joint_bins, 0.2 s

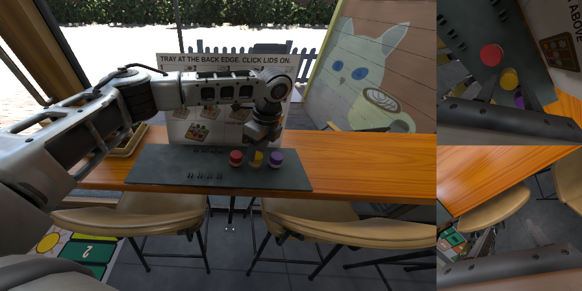R joints 127 71 -117 93 -78 98 20, 422 -416 184, 0 0 -100, 0 -100 0, 70. L joints 87 12 -89 78 87 -90 126, 481 11 66, 0 0 -100, 87 -50 0, 50. Torso joints 484. Base. Head 17 43. Camera 119 25 413, 70 22 -68, 29 -96 0

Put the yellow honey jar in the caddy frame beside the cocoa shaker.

128 128 128 128 128 128 128 163 127 128 127 128 127 129 128 117 128 128 128 128 128 128
